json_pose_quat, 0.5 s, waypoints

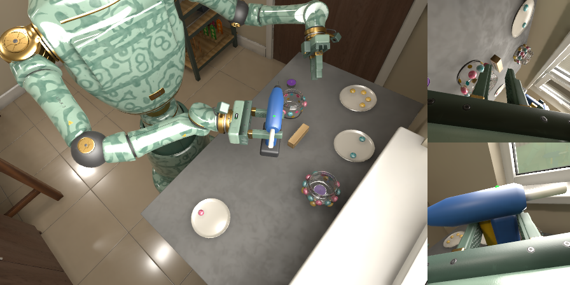R 568 176 1038, 73 69 0, 69 -73 0, 50. L 437 472 906, 65 -51 -56, 55 -17 81, 24. Base. Camera 852 -113 1625, -50 19 -84, 57 81 -16
{"right": {"position": [0.568, 0.176, 1.038], "rotation": [0.262, -0.655, -0.261, -0.659], "gripper": 0.050}, "left": {"position": [0.437, 0.472, 0.906], "rotation": [0.442, 0.749, 0.466, 0.162], "gripper": 0.024}, "base": [0.000, 0.000, 0.000]}

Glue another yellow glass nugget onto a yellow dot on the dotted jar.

{"right": {"position": [0.568, 0.176, 1.039], "rotation": [0.262, -0.656, -0.261, -0.658], "gripper": 0.049}, "left": {"position": [0.526, 0.526, 0.906], "rotation": [0.191, 0.907, 0.126, 0.354], "gripper": 0.044}}
